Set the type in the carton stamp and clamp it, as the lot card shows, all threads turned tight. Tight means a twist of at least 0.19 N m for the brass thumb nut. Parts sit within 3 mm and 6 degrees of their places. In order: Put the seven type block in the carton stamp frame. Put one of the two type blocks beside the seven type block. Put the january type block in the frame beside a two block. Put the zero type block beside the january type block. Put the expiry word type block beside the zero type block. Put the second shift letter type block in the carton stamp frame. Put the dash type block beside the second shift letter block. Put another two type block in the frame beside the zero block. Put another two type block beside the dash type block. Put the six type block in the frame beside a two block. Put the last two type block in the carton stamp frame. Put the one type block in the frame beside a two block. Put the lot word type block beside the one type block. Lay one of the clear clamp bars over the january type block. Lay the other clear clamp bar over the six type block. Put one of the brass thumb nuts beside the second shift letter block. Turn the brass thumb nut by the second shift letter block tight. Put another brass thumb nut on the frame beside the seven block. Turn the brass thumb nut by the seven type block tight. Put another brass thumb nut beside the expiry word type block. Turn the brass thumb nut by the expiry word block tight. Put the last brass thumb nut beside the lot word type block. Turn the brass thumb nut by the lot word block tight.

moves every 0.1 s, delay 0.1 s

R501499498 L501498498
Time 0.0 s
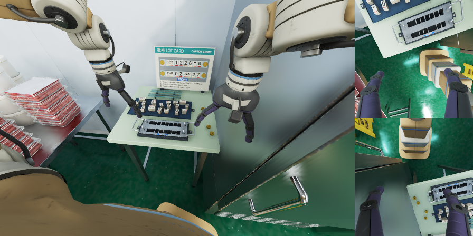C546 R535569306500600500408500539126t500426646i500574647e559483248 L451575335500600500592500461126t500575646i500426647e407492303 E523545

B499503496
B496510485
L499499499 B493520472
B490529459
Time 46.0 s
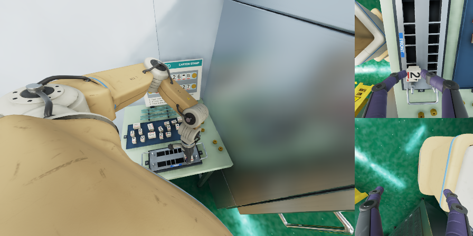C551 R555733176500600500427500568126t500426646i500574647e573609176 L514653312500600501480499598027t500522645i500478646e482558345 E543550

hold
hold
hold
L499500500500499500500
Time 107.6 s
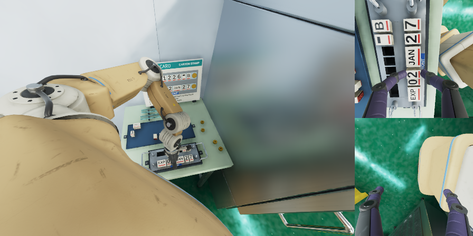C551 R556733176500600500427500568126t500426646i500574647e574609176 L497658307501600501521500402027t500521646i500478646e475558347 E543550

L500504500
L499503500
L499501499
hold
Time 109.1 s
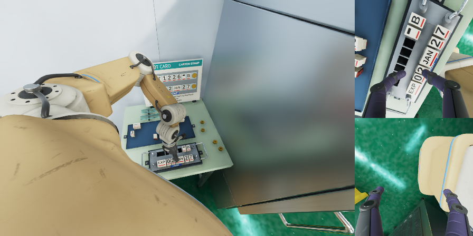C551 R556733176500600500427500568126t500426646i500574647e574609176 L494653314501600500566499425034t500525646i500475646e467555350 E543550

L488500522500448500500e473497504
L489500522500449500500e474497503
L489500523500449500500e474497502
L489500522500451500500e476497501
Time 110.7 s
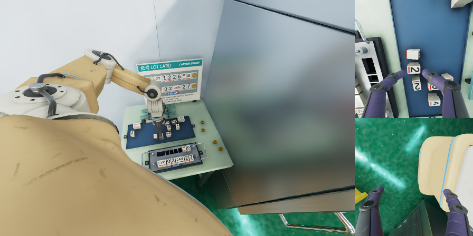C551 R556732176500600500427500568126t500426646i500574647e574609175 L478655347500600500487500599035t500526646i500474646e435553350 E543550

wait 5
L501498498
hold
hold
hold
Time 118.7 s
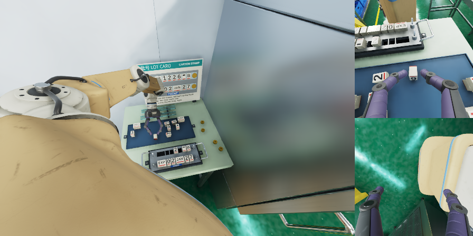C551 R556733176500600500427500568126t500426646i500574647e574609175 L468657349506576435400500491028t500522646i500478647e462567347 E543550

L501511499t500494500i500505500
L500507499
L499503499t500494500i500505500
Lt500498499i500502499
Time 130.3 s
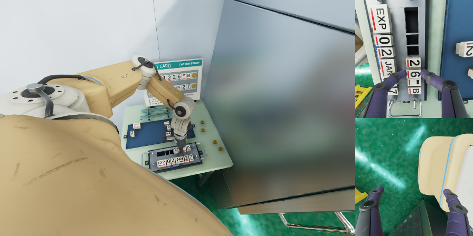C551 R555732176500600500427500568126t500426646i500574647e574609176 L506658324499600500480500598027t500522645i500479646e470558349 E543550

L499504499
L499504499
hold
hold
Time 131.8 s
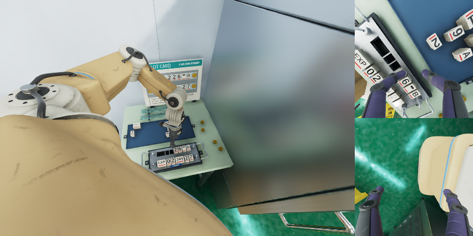C551 R556733176500600500427500568126t500426646i500574647e574609176 L497654337499600500551500586034t500525645i500475646e457549352 E543550

L480501529500550499500e477496501
L482501525500543499500e479499500
L485503519500533500500e485503499
L492502511501518500500e492504499
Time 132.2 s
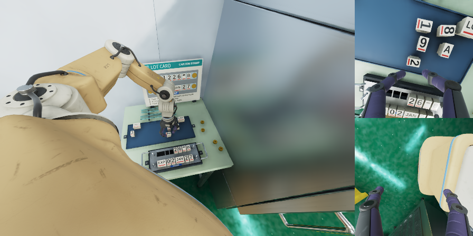C551 R556732176500600500427500568126t500426646i500574647e574609175 L490654348500600500591500541035t500526645i500475646e450547353 E543550

L498500503501506500500t500500501e496505499
hold
L500498499500500500500
hold
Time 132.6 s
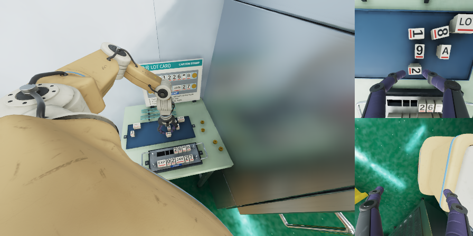C551 R556732176500600500427500568126t500426646i500574647e574609175 L488655351500600500597500525035t500526646i500475646e447549352 E543550

hold
hold
L501502499
L502505499
L502508499
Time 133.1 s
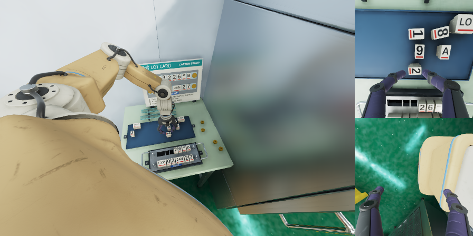C551 R556732176500600500427500568126t500426646i500574647e574609175 L488656351500600500597500525035t500526646i500475646e448549352 E543550

L501508498t500495500i500504501
L500505499
L499502499i500504500
Lt500496498i500506498
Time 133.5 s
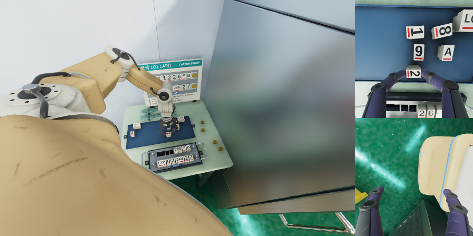C551 R556732176500600500427500568126t500426646i500574647e574609175 L489659351500600500597500525030t500523647i500476647e449552352 E543550

L499497498500499500500t500492497i500512496
L501487493500491500500t500490496i500514495
L503478486500480500500t500489497i500515495
L505480475500465500500t500488496i500517494
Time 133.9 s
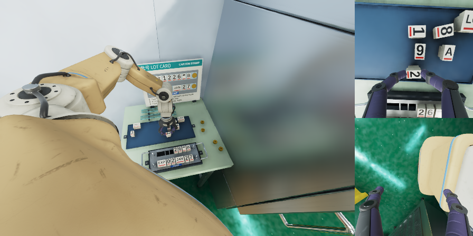C551 R556732176500600500427500568126t500426646i500574647e574609175 L489658350500600500595500531027t500522646i500478646e449551352 E543550

L506486466500453500500i500518494
L506489462500448500500t500487495i500519493e510503500
L507491462500448500500t500488496
L507493462500448500500i500518494
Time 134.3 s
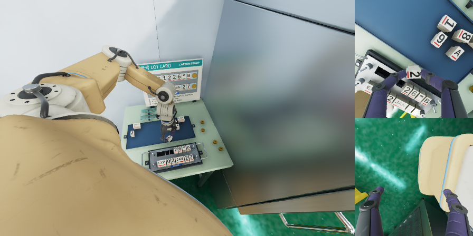C551 R556733176500600500427500568126t500426646i500574647e574609176 L491651337500600500559499581027t500521646i500478646e449551352 E543550

L506496464499451500500
L504505474499461500500
L502513485500474501500
L501510493500487500500
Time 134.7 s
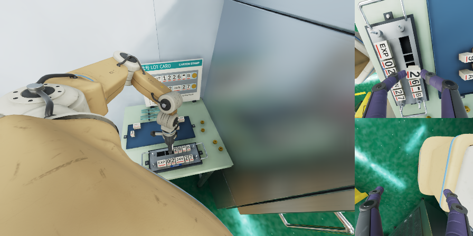C551 R556733176500600500427500568126t500426646i500574647e574609176 L494651323500600501492500600027t500521646i500478646e456556351 E543550

L500504497
L499500499
hold
hold
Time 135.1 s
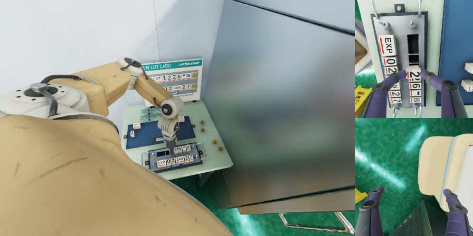C551 R556733176500600500427500568126t500426646i500574647e574609176 L494654321500600501481500598027t500521646i500478646e458559350 E543550

hold
L499500500499500501500
L499501501
L499502500
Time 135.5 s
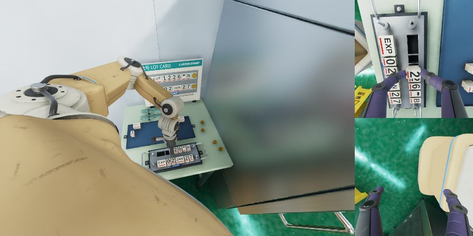C551 R556733176500600500427500568126t500426646i500574647e574609176 L494654322499600500481500598027t500521646i500478646e458559350 E543550

L499503500
L500503499
L500503499
L500503499
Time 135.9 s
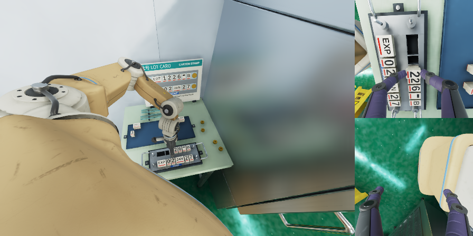C551 R556733176500600500427500568126t500426646i500574647e574609176 L494656322499600499481500598027t500521646i500478646e458560350 E543550

L499503499
L499504499
L499504499
L500503499
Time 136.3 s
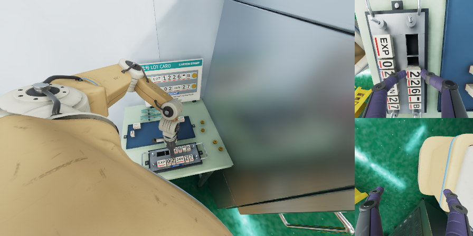C551 R556733176500600500427500568126t500426646i500574647e574609176 L494658322499600499481500598027t500521646i500478646e458561350 E543550

L500503500e503499500
hold
hold
hold
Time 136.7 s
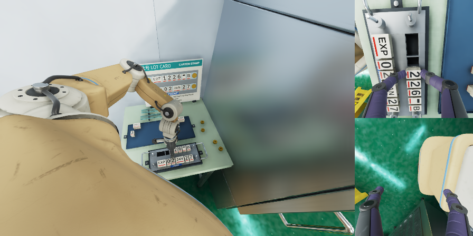C551 R556733176500600500427500568126t500426646i500574647e574609176 L494659322499600500481500598027t500521646i500477646e458561350 E543550

Lt500494498i500509497
L499499499t500501500i500501500
Lt500502500i500498500
L499496500t500503500i500497500
L499487503500503500500
L498480509500508500500
L495485523500521500500t500501500
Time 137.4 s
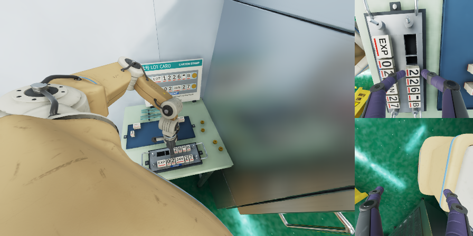C551 R556733176500600500427500568126t500426646i500574647e574609176 L494656323499600499485500599033t500524646i500474646e457559350 E543550

L493494536500534500500t500501500
L491499545500542500500t500501500
L490500549500545500500t500501500
L490500550501545499500
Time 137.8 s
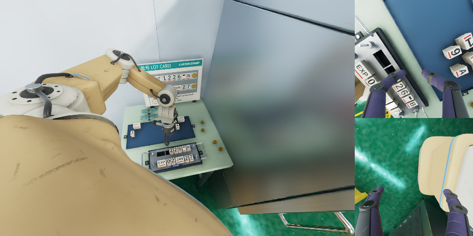C551 R556733176500600500427500568126t500426646i500574647e574609176 L490654342499600499543501590035t500525646i500474646e448552352 E543550

L489500549501546499500e495488502
L490500547501544500500e502489502
L492500545501542500500
L493501535500533500500
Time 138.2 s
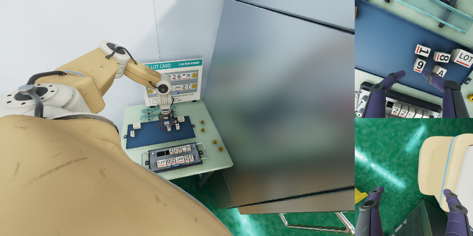C551 R556732176500600500427500568126t500426646i500574647e574609175 L486654361500600500586501551035t500526646i500474646e447548352 E543550

L495502523500522499500
L497501511501511499500
hold
L500499499
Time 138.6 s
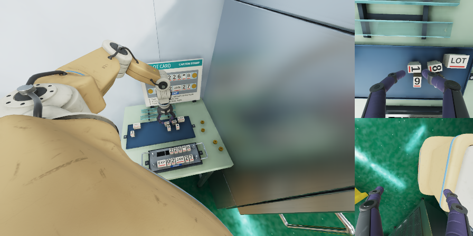C551 R556732176500600500427500568126t500426646i500574647e574609175 L485656370500600499597500525035t500526646i500474646e449548352 E543550

hold
hold
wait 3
L500498498
hold
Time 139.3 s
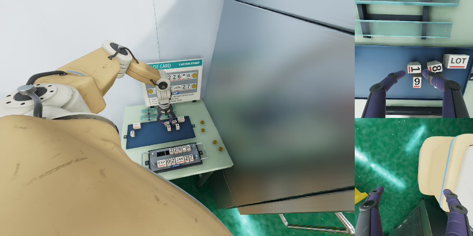C551 R556732176500600500427500568126t500426646i500574647e574609175 L485656370500600500597500526035t500526646i500474646e449548352 E543550

hold
hold
L500500499
L500502499
L500505499
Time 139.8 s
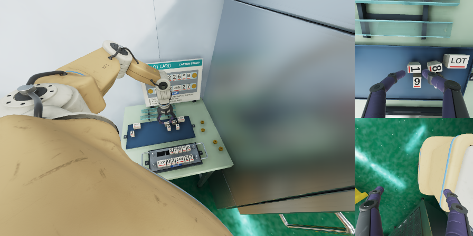C551 R556732176500600500427500568126t500426646i500574647e574609175 L485656370500600500597500526035t500526646i500474646e449548352 E543550

L500507499t500496500i500505500
L500506499
L501502499t500496500
Lt500498499i500505499
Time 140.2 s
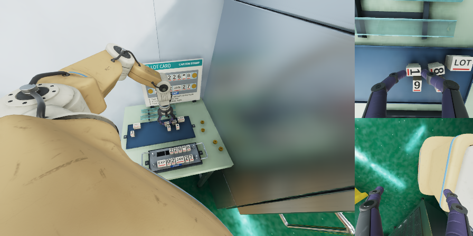C551 R556732176500600500427500568126t500426646i500574647e574609175 L485659371500600500597500526030t500523646i500477647e450550352 E543550

L500496499501499501500t500493498i500512496
L500485497501495501500t500488496i500519493
L500474494500490500500
L500470489500484500500t500487496i500518494
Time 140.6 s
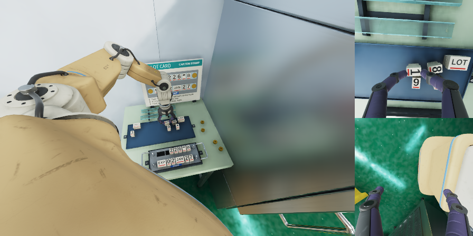C551 R556732176500600500427500568126t500426646i500574647e574609175 L485655370500600501595500531027t500522646i500479646e450549352 E543550

L501471483500479500500
L502477476500477500500
L503483469499475500500
L503490463499472500500
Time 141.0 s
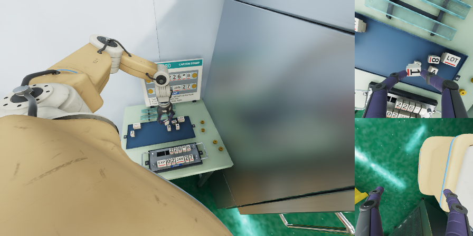C551 R556732176500600500427500568126t500426646i500574647e574609175 L486645362500600501581499559027t500522646i500479646e443543352 E543550

L503496457500469500500
L504499452500466500500e507503501
L504501449499464500500
L504502450499464500500
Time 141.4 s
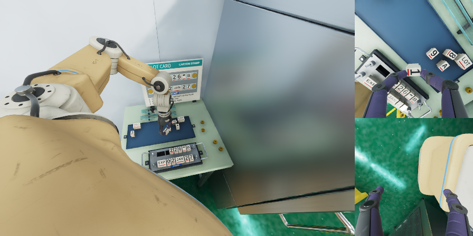C551 R556733176500600500427500568126t500426646i500574647e574609175 L487643343500600501544499590027t500522646i500479646e443545352 E543550

L503503452499466500500
L503508459499469500500
L502514468499473500500
L501518481500481500500
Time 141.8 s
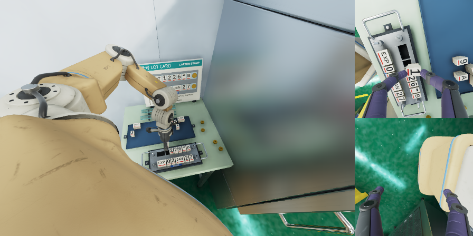C551 R556733176500600500427500568126t500426646i500574647e574609176 L489647324500600501497499600027t500522646i500479646e451550352 E543550

L500518491500488500500
L499511496500494500500
L499504498
hold
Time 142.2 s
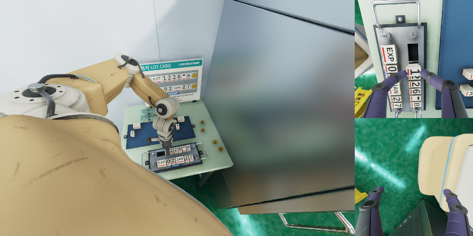C551 R556733176500600500427500568126t500426646i500574647e574609176 L489653320499600501481499598027t500522646i500479646e455557351 E543550

hold
hold
L500499500
L501500501499500501500
L501501501
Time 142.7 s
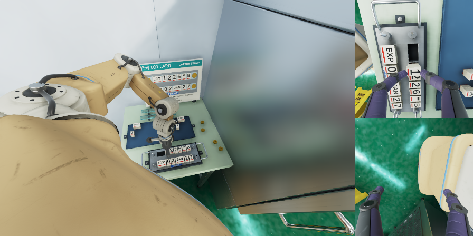C551 R556733176500600500427500568126t500426646i500574647e574609176 L489654321499600500481500598027t500522646i500479646e455557351 E543550

L501502500
L500503499
L499504499
L499504499
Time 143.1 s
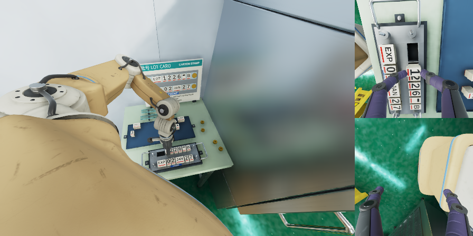C551 R556733176500600500427500568126t500426646i500574647e574609176 L489655321499600500481500598026t500521645i500478646e455558351 E543550

L500498499
hold
hold
hold
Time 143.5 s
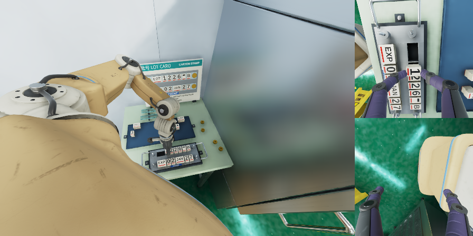C551 R556733176500600500427500568126t500426646i500574647e574609176 L489655321499600500481500598027t500522646i500479646e455558351 E543550

hold
hold
L499495500
L499492500
hold
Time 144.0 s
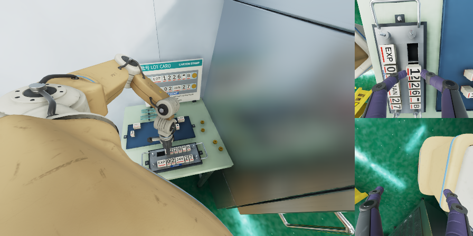C551 R556733176500600500427500568126t500426646i500574647e574609176 L489654321499600500481500598027t500522646i500479646e455557351 E543550

hold
hold
hold
hold
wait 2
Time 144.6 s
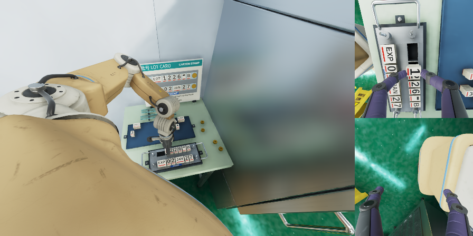C551 R556733176500600500427500568126t500426646i500574647e574609176 L489653321499600500481500598027t500522646i500479646e455557351 E543550

L501494498499499505500
L502490498499498510500
L502492499
L501496499500500503500
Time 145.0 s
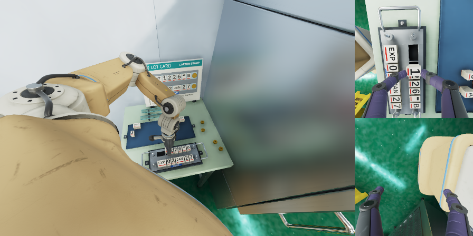C551 R556733176500600500427500568126t500426646i500574647e574609176 L490651321491600498479500598026t500522646i500479646e460556351 E543550

L499499499
hold
hold
hold
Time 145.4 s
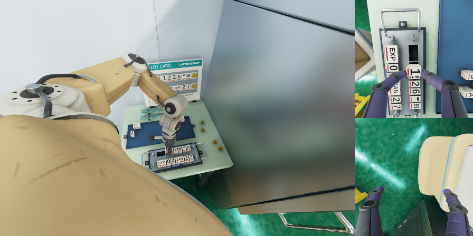C551 R556733176500600500427500568126t500426646i500574647e574609176 L490651321489599498480499598026t500521646i500479646e462555351 E543550

L500499500
L499500500500499500500
L498501500
L499503499i500516495
L499504499
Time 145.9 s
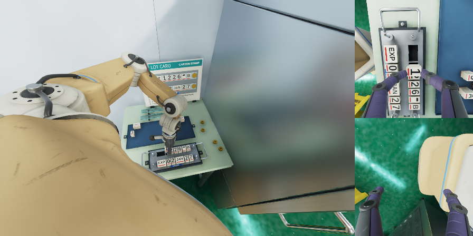C551 R556733176500600500427500568126t500426646i500574647e574609176 L489652321489599498479499598026t500521646i500479646e462556351 E543550

L499504499
L500504500t500489496i500515495
L500504499t500490496
L499504499i500514496
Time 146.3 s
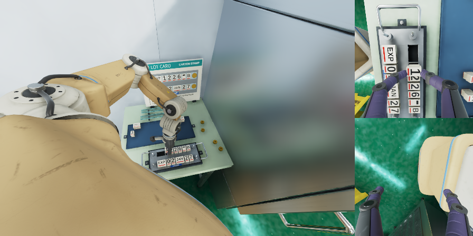C551 R556733176500600500427500568126t500426646i500574647e574609176 L489654321489599498479499598025t500521645i500479646e462557350 E543550

L499504499t500491497
L499505499t500490497
L500505499i500515495
L500505500t500491497
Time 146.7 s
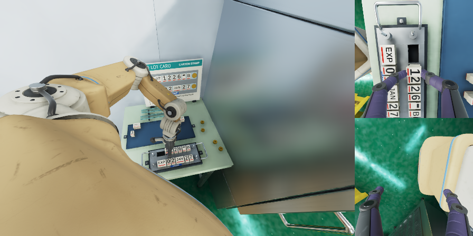C551 R556733176500600500427500568126t500426646i500574647e574609176 L489656321489599498479499598025t500520645i500479646e462559350 E543550

L499505500
L499499500
hold
hold
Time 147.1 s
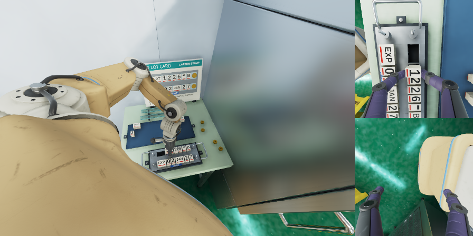C551 R556733176500600500427500568126t500426646i500574647e574609176 L490657321489599498479499598025t500520645i500478646e462559350 E543550

hold
hold
hold
L499497500
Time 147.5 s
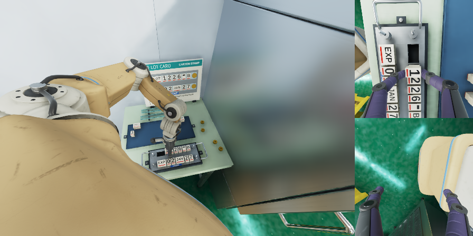C551 R556733176500600500427500568126t500426646i500574647e574609176 L489657321489599498479499598027t500521646i500478646e462559350 E543550

L499490500
L499484499t500489496i500517494
L499488499t500488496
L500496499
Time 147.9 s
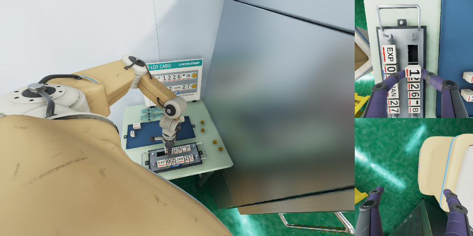C551 R556733176500600500427500568126t500426646i500574647e574609176 L489653321489599498479499598027t500521646i500478646e462557351 E543550

hold
hold
hold
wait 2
L500497499494501499500
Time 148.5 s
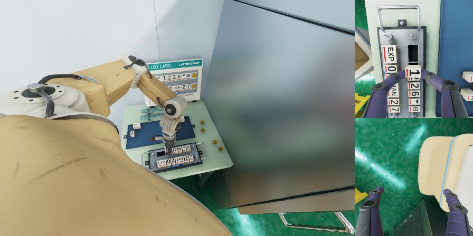C551 R556733176500600500427500568126t500426646i500574647e574609176 L489653321489599498479499598027t500521646i500478646e462557350 E543550

L500495500490501498500
L500496501493501498500
L499499500
hold
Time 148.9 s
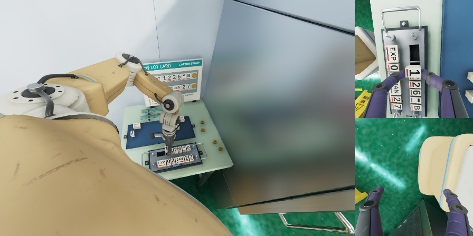C551 R556733176500600500427500568126t500426646i500574647e574609176 L490652321491599489480509598027t500521646i500478646e457556351 E543550

hold
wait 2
L500500499
L500501499
L500503499
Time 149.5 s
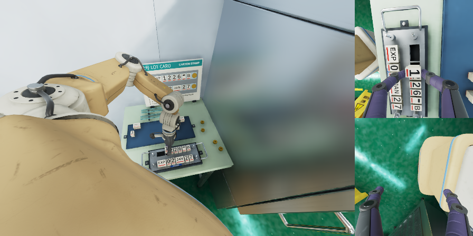C551 R556733176500600500427500568126t500426646i500574647e574609176 L490653321491599489480509598027t500521646i500478646e457556351 E543550

L499504499
L499504499
L499503499
L500503499
